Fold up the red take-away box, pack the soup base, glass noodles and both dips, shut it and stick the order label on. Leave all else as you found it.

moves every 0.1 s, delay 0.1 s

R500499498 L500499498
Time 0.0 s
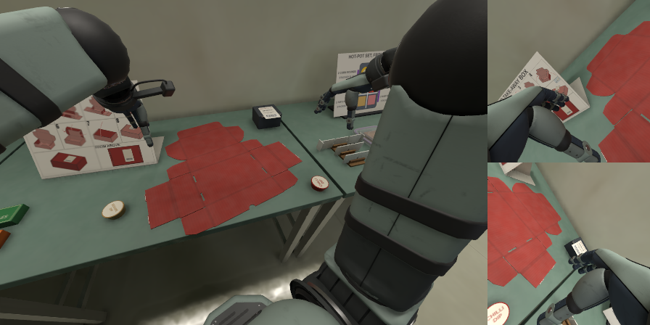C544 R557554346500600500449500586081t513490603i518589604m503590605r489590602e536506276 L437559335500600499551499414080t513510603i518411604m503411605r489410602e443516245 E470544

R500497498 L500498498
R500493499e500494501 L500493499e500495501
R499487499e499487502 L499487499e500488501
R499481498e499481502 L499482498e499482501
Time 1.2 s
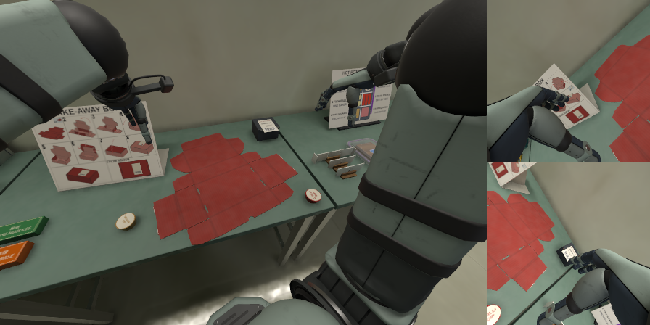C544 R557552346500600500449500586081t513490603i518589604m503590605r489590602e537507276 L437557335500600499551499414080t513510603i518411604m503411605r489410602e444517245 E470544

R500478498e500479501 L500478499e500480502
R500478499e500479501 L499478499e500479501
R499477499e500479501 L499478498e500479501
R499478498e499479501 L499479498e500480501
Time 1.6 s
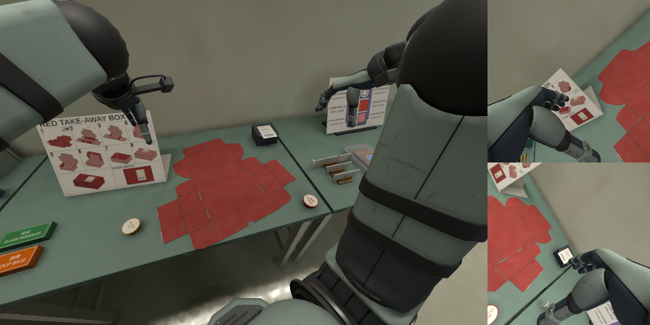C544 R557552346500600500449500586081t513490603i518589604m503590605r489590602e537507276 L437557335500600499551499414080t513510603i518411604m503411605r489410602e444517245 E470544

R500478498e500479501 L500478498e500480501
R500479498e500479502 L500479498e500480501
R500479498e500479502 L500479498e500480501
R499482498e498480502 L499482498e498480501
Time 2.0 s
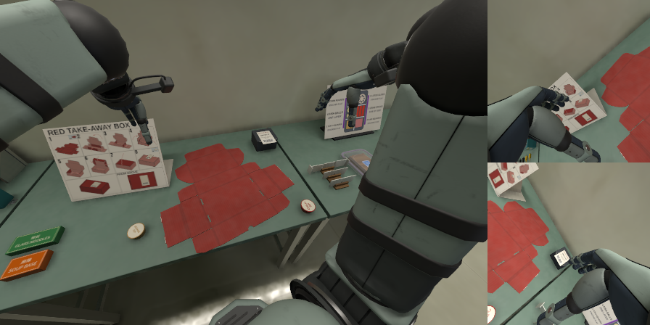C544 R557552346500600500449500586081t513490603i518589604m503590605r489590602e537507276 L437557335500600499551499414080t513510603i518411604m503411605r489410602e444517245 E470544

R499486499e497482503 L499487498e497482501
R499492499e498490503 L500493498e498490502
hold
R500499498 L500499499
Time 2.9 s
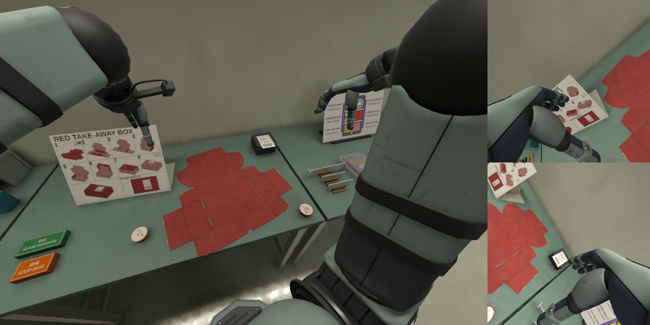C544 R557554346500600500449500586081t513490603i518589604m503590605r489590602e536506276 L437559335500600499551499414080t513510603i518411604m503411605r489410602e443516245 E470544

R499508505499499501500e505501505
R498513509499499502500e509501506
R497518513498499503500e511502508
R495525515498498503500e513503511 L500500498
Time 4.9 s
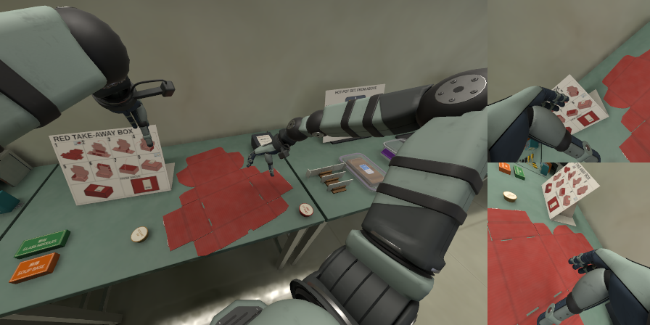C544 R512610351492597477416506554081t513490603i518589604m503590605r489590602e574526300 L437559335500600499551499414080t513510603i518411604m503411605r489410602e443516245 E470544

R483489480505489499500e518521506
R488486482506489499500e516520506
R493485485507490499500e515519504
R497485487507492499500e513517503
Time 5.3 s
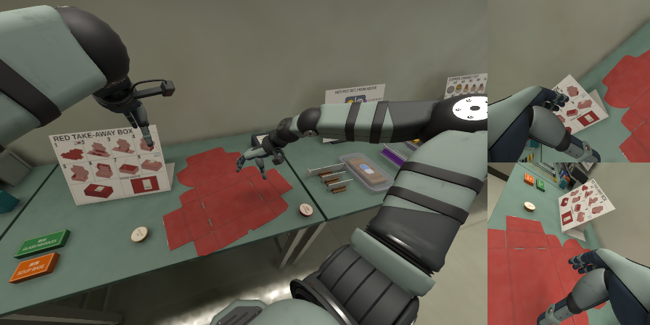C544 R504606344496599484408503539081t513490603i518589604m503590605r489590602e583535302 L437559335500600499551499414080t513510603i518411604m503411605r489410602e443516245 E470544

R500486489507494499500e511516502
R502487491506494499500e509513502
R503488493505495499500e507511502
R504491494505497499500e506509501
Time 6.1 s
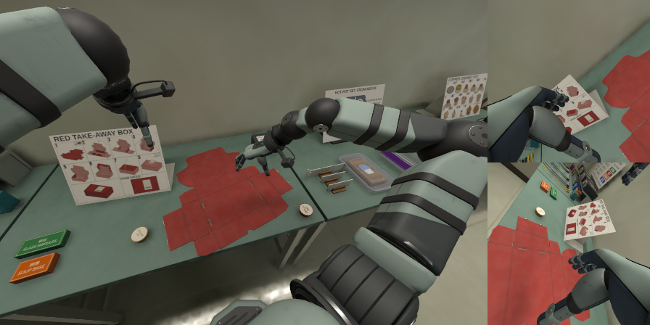C544 R505597339500600500403500526081t513490603i518589604m503590605r489590602e591545303 L437559335500600499551499414080t513510603i518411604m503411605r489410602e443516245 E470544

R499499498500500500500
hold
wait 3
R499498497
hold
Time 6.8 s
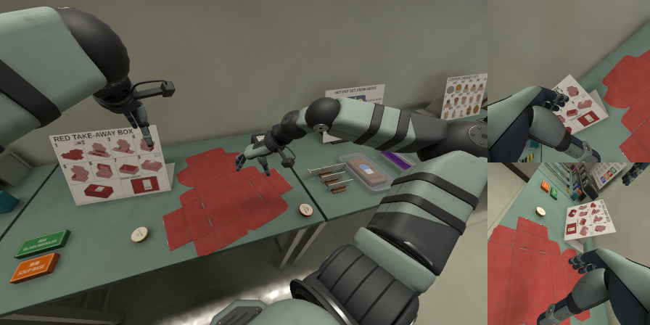C544 R506597339500600500403500526081t513490603i518589604m503590605r489590602e591545303 L437559335500600499551499414080t513510603i518411604m503411605r489410602e443516245 E470544

hold
hold
B499497499
B496488498
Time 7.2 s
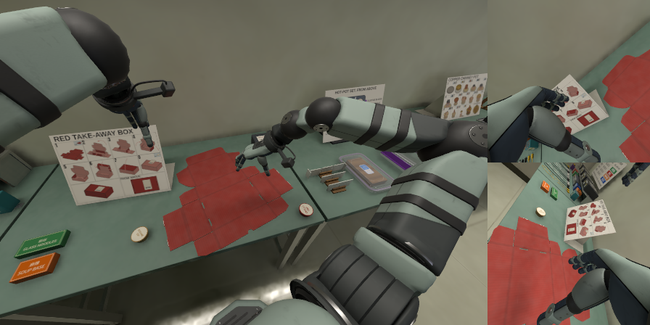C544 R505597339500600500403500526081t513490603i518589604m503590605r489590602e591545303 L437559335500600499551499414080t513510603i518411604m503411605r489410602e443516245 E470544

B492475496
B488463493
B484454491
B482449490
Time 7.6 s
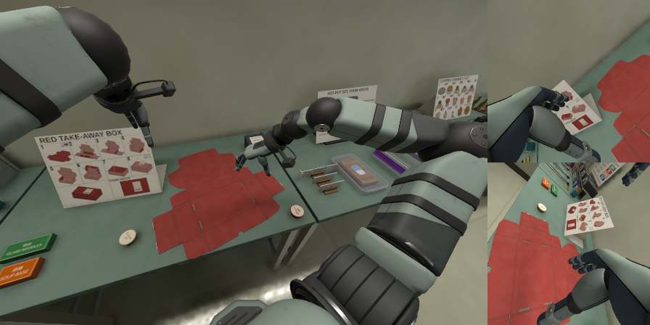C544 R506597339500600500403500526081t513490603i518589604m503590605r489590602e590545303 L437559335500600499551499414080t513510603i518411604m503411605r489410602e442516244 E470544

B482448490
B483450491
B485456492
B488466494
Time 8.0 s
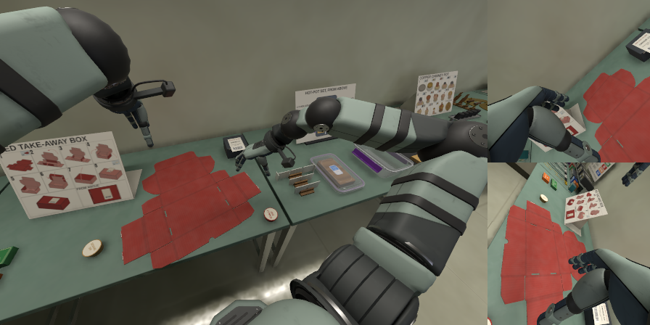C544 R505597338500600500403500526081t513490603i518589604m503590605r489590602e587545302 L436559335500600499551499414080t513510603i518411604m503411605r489410602e439516244 E470544

B492478496
B497490498
hold
hold
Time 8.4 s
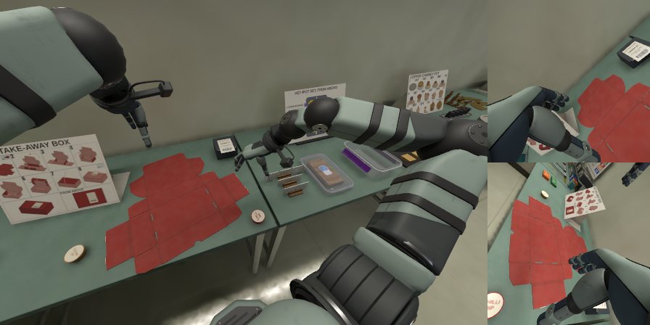C544 R504597338500600500403500526081t513490603i518589604m503590605r489590602e588545303 L435559335500600499551499414080t513510603i518411604m503411605r489410602e440516244 E470544

hold
hold
hold
hold
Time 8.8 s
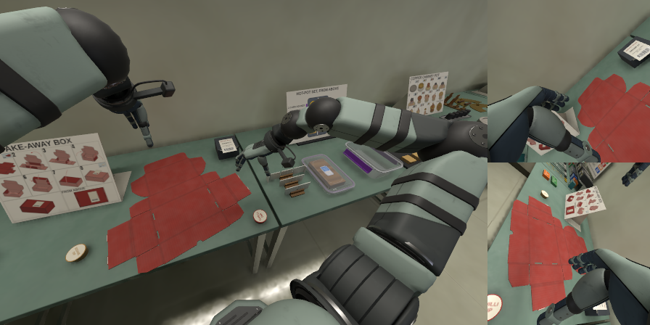C544 R506597339500600500403500526081t513490603i518589604m503590605r489590602e591545303 L437559335500600499551499414080t513510603i518411604m503411605r489410602e443516245 E470544

hold
hold
hold
hold
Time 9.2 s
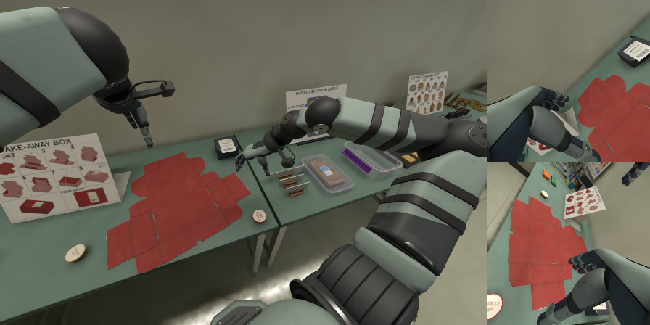C544 R505597339500600500403500526081t513490603i518589604m503590605r489590602e591545303 L437559335500600499551499414080t513510603i518411604m503411605r489410602e443516245 E470544

E509503
E533511
E565522
E592531
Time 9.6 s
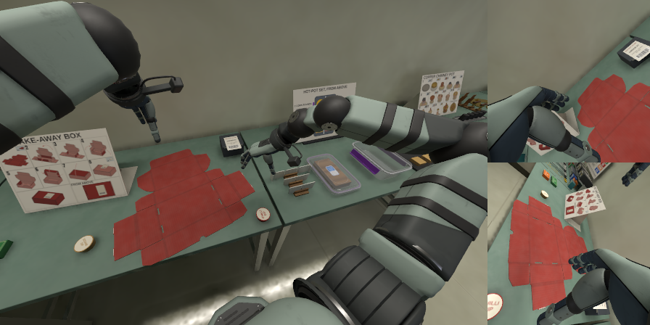C546 R513597338500600500405500532081t513490603i518589604m503590605r489590602e595545297 L444558339500600499545499411080t513510603i518411604m503411605r489410602e444515249 E474545

E602535
E589531
E559520
hold
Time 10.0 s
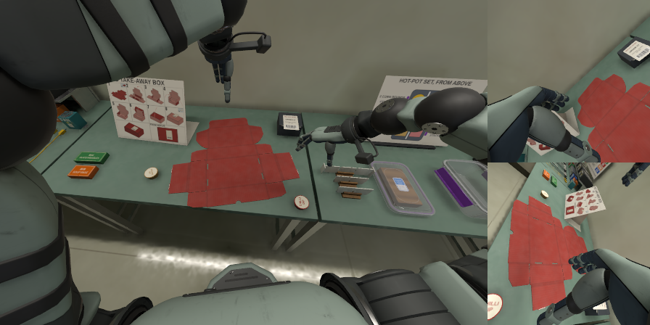C553 R551594327500600500422500563081t513490603i518589604m503590605r489590602e613542260 L486556352500600499511499401080t513510603i518411604m503411605r489410602e455513268 E494552

hold
hold
hold
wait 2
R497514515500505499500t500502501i500498501m500498500r500498500e496501517 L487517501500501500500t500499501i500502501m500502500r500502500
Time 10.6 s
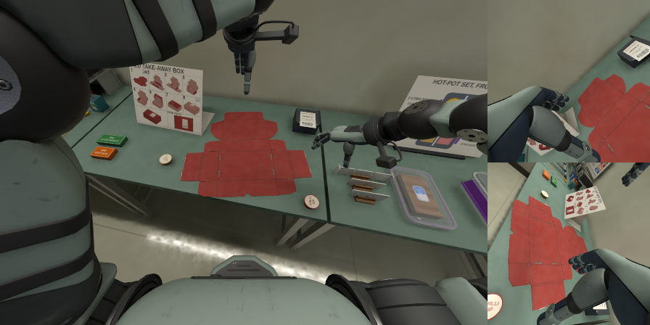C555 R561593322500600500430500571081t513490603i518589604m503590605r489590602e616541248 L499555353499600499500499400080t513510603i518411604m503411605r489410602e459512273 E500554

R496530531499511498500t500505501i500495501m500495500r500495500e489497532 L474536505499502501500t500496501i500505501m500505500r500505500
R494538540498513497500t500504501m500495500r500495500e483495540 L467545508m500505500r500505500
R494537541499513497500t500503501m500499500r500496500e479492540 L467545508498502500500t500496501i500501500m500501500r500504500
R496536539499513498500t500508501i500497501m500499500 L469543506t500490502i500503501m500501500
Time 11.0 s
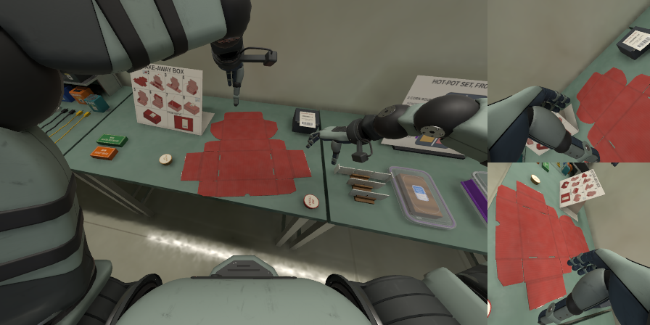C555 R559603333502600498439503579079t513494604i518584605m503585605r490585602e612540259 L491567355498600498499498400079t513507604i518416605m503415605r490414602e449513277 E500554

R497536537499513498500t500502500i500499500m500499500 L470543504499502501500t500498500i500501500m500502500
R497537537500514497500t500503500i500498500 L471543504499503501500t500497501i500503501m500502500
R496537539500514497500t500508501i500494500m500496500 L470543506499503501500t500493501i500505501m500503500
R495536540499513498500t500498500i500501500m500499500 L469544507499502501500t500502499i500500499m500501500
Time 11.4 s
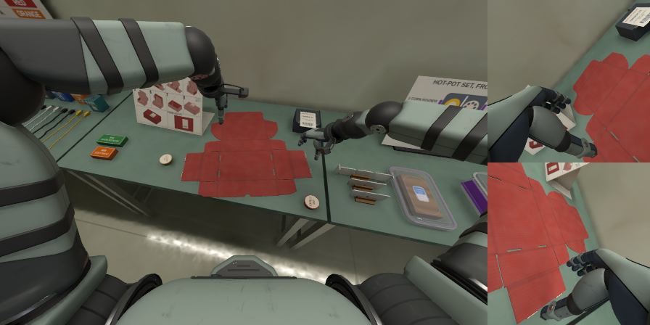C555 R558617347504600495452507588073t513498605i518582606m503585605r490584602e602540276 L481584357498600496496496400073t513502605i518417606m503416605r490416602e437518282 E500554

R495536540499513498500 L469545506499502501500i500498499
R495536539500513497500t500494499 L469544506499502501500
R496534535500512497500 L469543505498502501500
R497521522500508498500 L469543505498502500500t500501500
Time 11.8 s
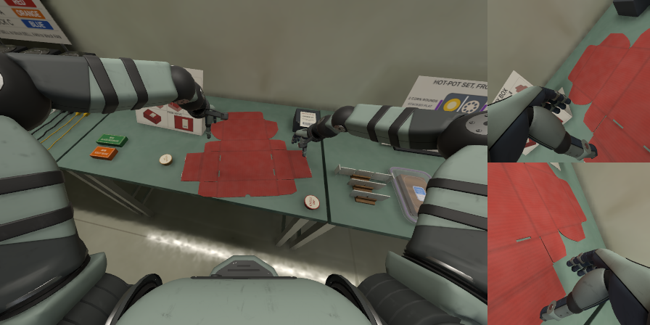C555 R557635365507599491473510596074t513497605i518583606m503583605r490584602e588548292 L467605360496600494492494401073t513503604i518417605m503417605r490416602e429525287 E500554

L470543506499502500500e481528514
R500499500 L470543506500502501500
L470543505499502501500
L470544506499502501500
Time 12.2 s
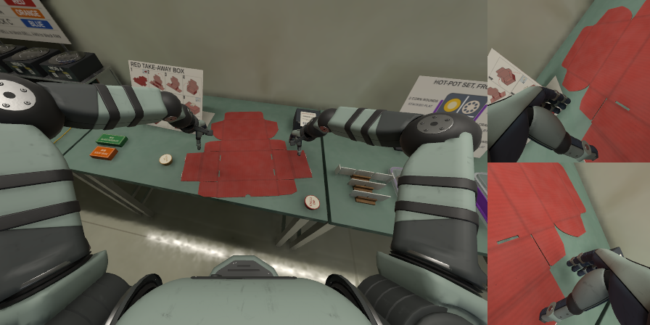C555 R556641371508599490480511597075t513496605i518583606m503583605r490584602e583552296 L456622363495600492489492401075t513505604i518417605m503417605r490416602e421535292 E500554

L472542506499502501500
L482526503
hold
hold
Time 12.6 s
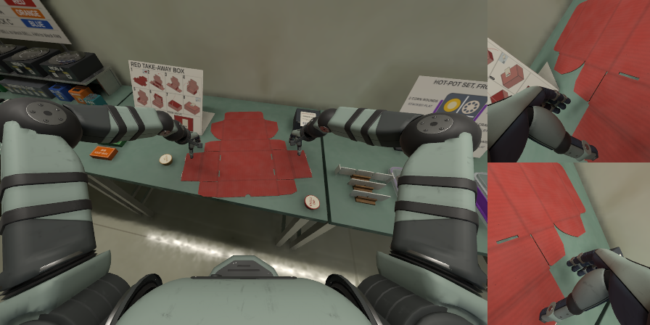C555 R556641371508599491480511597075t513496605i518583606m503583605r490584602e583552296 L443640365493599490486489402075t513504604i518417605m503417605r490416602e418545296 E500554

L501498498
hold
hold
R500500500
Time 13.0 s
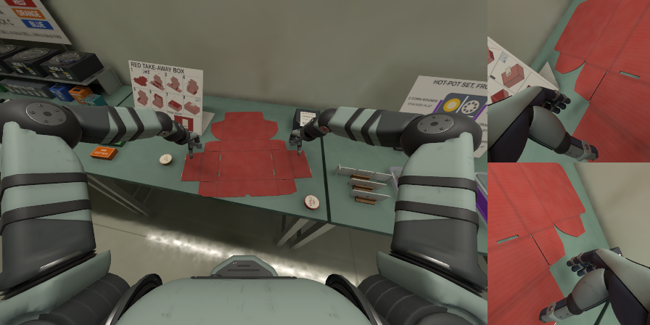C555 R556640371508599491480511597075t513496605i518583606m503583605r490584602e583552297 L443640366493599491486490401075t513504604i518417605m503417605r490416602e417545296 E500554

R501499500
R501499499
hold
hold
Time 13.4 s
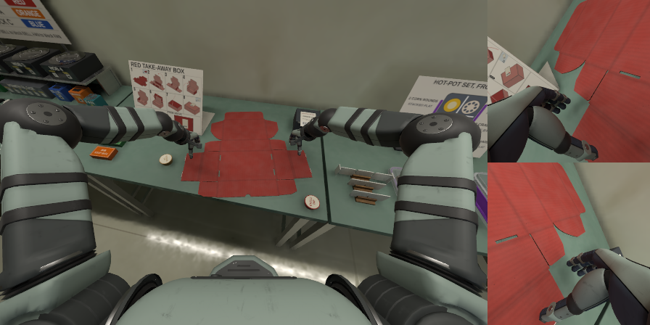C555 R556641371508599491479511597075t513496605i518583606m503583605r490584602e583552297 L443640366493599491486490401075t513504604i518417605m503417605r490416602e417545296 E500554

R501512499 L502513499
R503525500 L503525499
R503528500 L503528499
R501520500 L501520500
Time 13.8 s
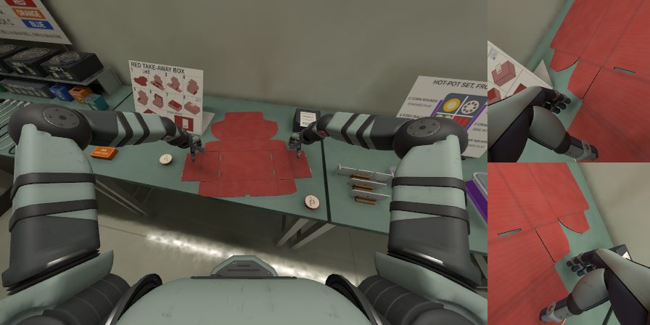C555 R557647372508599491479511597075t513496605i518583606m503583605r490584602e582555298 L444647366493599490486490401075t513504604i518417605m503417605r490416602e418549298 E500554

R500510499 L500510498
hold
hold
hold
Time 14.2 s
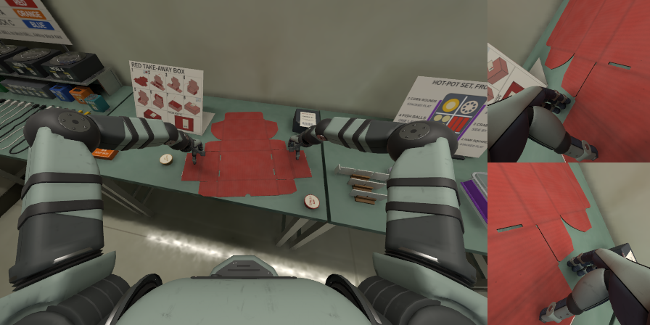C555 R557650373507599493480509598075t513496605i517583606m503583605r490584602e582559300 L444650366494599491486490401075t513504604i518417605m503417605r490416602e419552300 E500554

R497504492 L497502494
R494502486i501501499 L494502489
R493502482m501499501e505499497 L493502486499501500500
R495502482498501500500i501499500 L493502486
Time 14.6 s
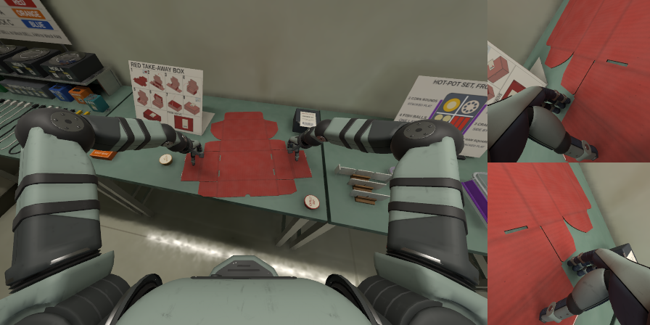C555 R556650371507599493480509598077t513496605i517584605m503585605r490584602e582557299 L443650364494599492486491401076t513504604i518417605m504415605r490416602e417551299 E500554

R495502481m501496501 L493501485
R495502479498501500500 L493501484499501500500i500501500m500503501
R495502478i500499500m501495501 L493502483m499504501
R495502478498501500500m501495501 L494502484499501500500e490500495
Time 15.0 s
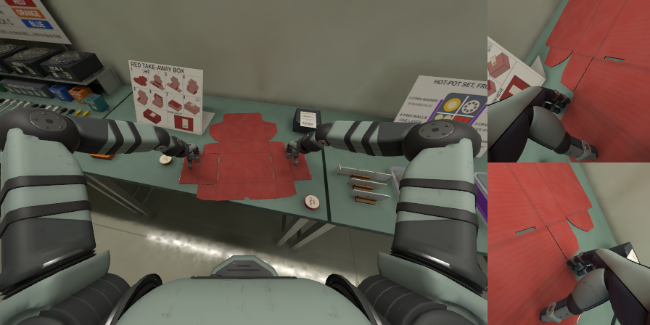C555 R554649364507599492481509598077t513496605i518584605m503586605r490584602e586556296 L441650359494599492485491402076t513505604i518416605m504415605r490416602e413549296 E500554

R495502481m501495501 L494502485498501501500e491501496
R496502484i499499501m501495501 L495502487m500504501e494500497
R498502489 L497502492m500505501
L498502496499500500500m501505501
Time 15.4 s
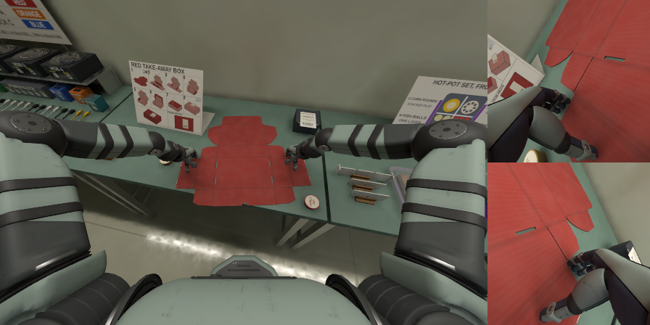C555 R552650357507599492482509598075t513496605i517584605m503583605r490584602e588554295 L439650353493599492483491402076t513505604i518417605m503415605r490416602e409549294 E500554

R500503497
L499502497
R500501497i500498500 L500500497
R499492498499498500500i501498500 L501492499499502500500
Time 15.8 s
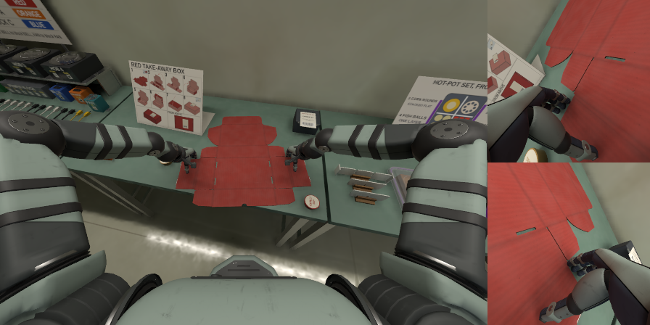C555 R551650357507599492482509598075t513496605i517583606m504582605r490584602e588554295 L439650353493599492483491402075t513505604i518417605m503416605r490416602e409549294 E500554

R497482500500494501500 L503482500500505499500
R494475500501489502500i501500500m500501500 L509475498501510498500m500499500
R492475497502484503500i500501500m499503500 L514474494502514497500m500497499
R491476496503482504500 L516475493503517497500
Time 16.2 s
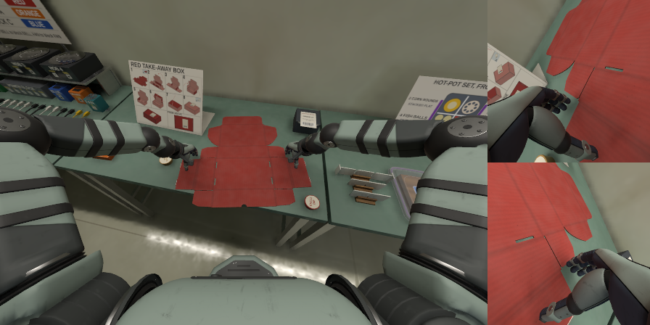C555 R550642356506600493471508595073t513496605i518582606m504581606r490584602e590550292 L441643353494600493473492404074t513505604i518417605m504419606r490416602e408545290 E500554

R491477496503481504500i500501500 L516476493504517496500
R491477497503481504500m500501499 L516476494504517496500
R492479497503483503500 L515478494503516497500
R495486497502490502500 L509486496502510498500
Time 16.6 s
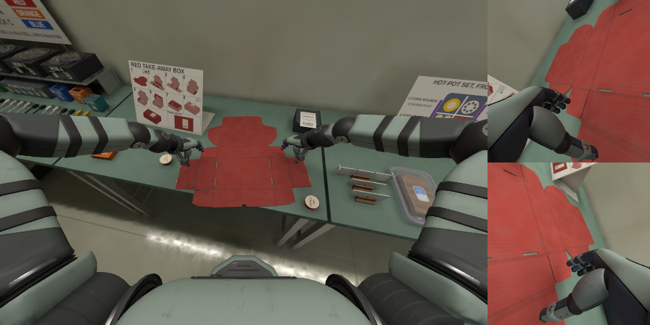C555 R546633355501600499446502584075t513496605i518583606m503583605r490584602e594547287 L448633351499600500450499413075t513505604i518417605m504417605r490416602e404540285 E500554

L504494498
L500499499
hold
L500500499500500500500
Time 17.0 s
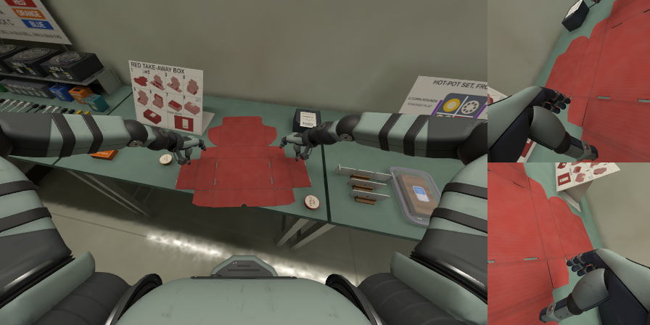C555 R545631355500600500441500581075t513496605i518583606m503583605r490584602e596546286 L450631350500600501445501417075t513505604i518417605m504417605r490416602e403539284 E500554

hold
hold
L500499498
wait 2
R500500498
hold
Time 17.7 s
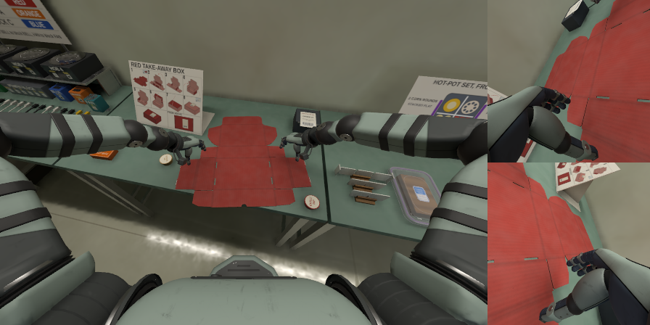C555 R545631355500600500441500581075t513496605i518583606m503583605r490584602e596546286 L450631350500600501445501417075t513505604i518417605m504417605r490416602e403539284 E500554

R488502498500496500500t500503500i500497500m500496500r500497500e495505506 L505501491503502498500t500496500i500504500m500504500r500503500
R467507498500491500500t500506500i500494500m500493500r500493500e484508516 L513504477508505495500t500493500i500508500m500508500r500507500
R451512497500487500500t500509500i500491500m500490500r500490500 L519506466512507492500t500490500i500510500m500510500r500510500
R445513497500485500500t500510499i500490499m500489500r500489500 L520506462513508491500t500489500i500511500m500511500r500511500
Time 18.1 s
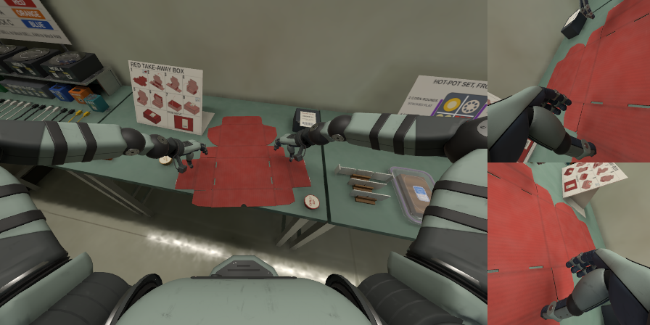C555 R536633354500600500434500575066t513500605i518578606m503578605r490579602e593547288 L454632344505600508441509420064t513499605i518423605m504423605r490421602e399540282 E500554

R445513497500485500500t500509499i500491499m500495500r500495500 L520507462513508491500t500495500i500506500m500505500r500505500e473528487
R446513497500486500500t500503500i500497500m500495500r500495500 L522506462513508491500t500496500i500504500m500505500r500505500
R446514497500486500500i500499500m500499500 L522506463514508491500t500497500i500502500m500501500
R447513497501486501500t500507500i500496500m500497500r500497500 L522507463514508491500t501486499i500508500m500504500r500503500
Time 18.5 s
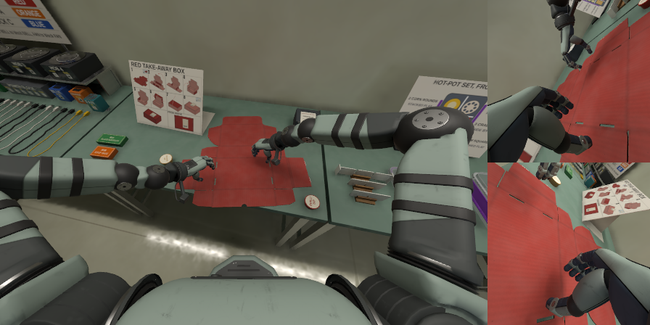C555 R513639354501600499420501560049t513509604i518570605m503570605r490570602e579550298 L464634329520595525435532431048t513492605i518431605m504431605r490430602e389551276 E500554

R454515497501487501500t500501500i500498500m500499500r500499500 L522508463513508491500t500499500i500501500m500501500
R468518497500491500500t500504500i500497500m500498500 L522507463513508491500t500501500
R482521498500495500500t500499500i500501500m500499500 L522507463514508492500
R494522499 L523507463514508492500
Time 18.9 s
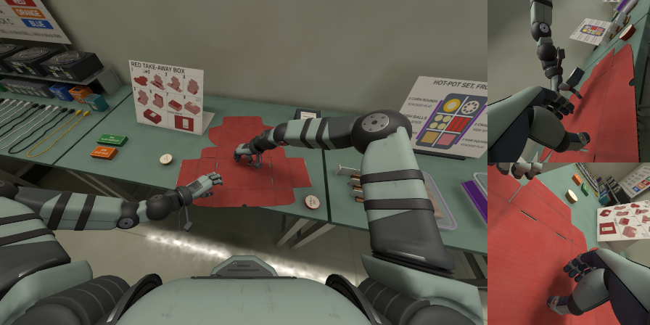C555 R496646353501600500411501546043t513512605i518567605m503568605r490568602e564556304 L474637314536585539434553446042t513488604i518433605m504432605r490432602e383568274 E500554

R500517499i500501500 L523508464514508491500
L523510464514508491500
L518521470512507493500
Rm500501500 L512535480508504495500
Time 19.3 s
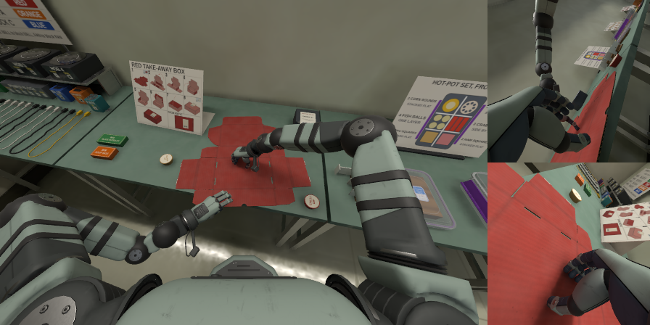C555 R494650354500600501411500545043t513511604i518566605m503567605r490568602e561561307 L483640301550571550437569466043t513489604i518433605m504432605r490432602e386588277 E500554

Ri500502501m500501501 L507535489504502497500
Rm500502501 L503519495
Ri499503501 L501504499
hold
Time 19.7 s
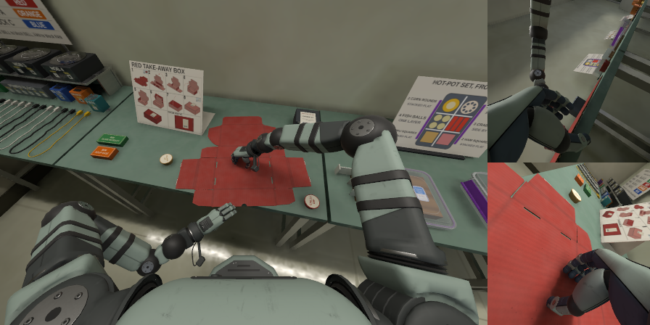C555 R494650354499600501411499545043t513511604i518566605m503567605r490568602e561561306 L485651297554566553439574471043t513489604i518433605m504432605r490432602e392602278 E500554

Ri499504500
hold
Ri500505500m500503500
L500500502
Rt500501501
Rm500502501
